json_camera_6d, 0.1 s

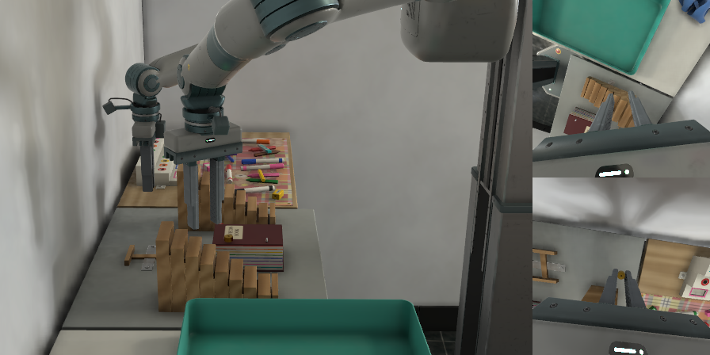R -286 17 1920, -1 94 35, 0 -35 94, 17. L -109 72 1402, -1 94 34, -84 17 -51, 34. Base. Camera 760, 1 -94 -34
{"right": {"position": [-0.286, 0.017, 1.920], "rotation": [-1.000, -0.012, -0.007, -0.002, -0.346, 0.938], "gripper": 0.017}, "left": {"position": [-0.109, 0.072, 1.402], "rotation": [0.538, 0.298, -0.789, -0.843, 0.175, -0.509], "gripper": 0.034}, "base": [0.000, 0.000, 0.000]}

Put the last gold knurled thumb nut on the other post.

{"right": {"position": [-0.284, -0.039, 1.899], "rotation": [-1.000, 0.001, -0.016, -0.015, -0.346, 0.938], "gripper": 0.011}, "left": {"position": [-0.109, 0.073, 1.402], "rotation": [0.538, 0.297, -0.789, -0.843, 0.175, -0.508], "gripper": 0.034}, "base": [0.000, 0.000, 0.000]}
